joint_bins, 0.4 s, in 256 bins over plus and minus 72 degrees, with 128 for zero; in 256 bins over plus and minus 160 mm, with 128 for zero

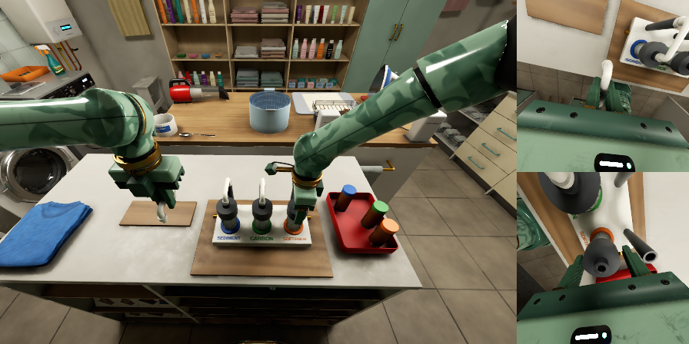R joints 121 9 -145 102 129 -46 172, 437 -109 131, 0 0 -100, 100 -8 0, 68. L joints 106 52 -101 124 126 -102 103, 379 208 238, 1 0 -100, -1 -100 0, 11. Torso joints 410. Base. Head 0 45. Camera 124 1 590, 71 1 -71, 1 -100 0

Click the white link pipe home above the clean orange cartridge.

124 133 134 128 122 121 104 158 128 128 128 128 128 128 128 0 128 128 128 128 128 128
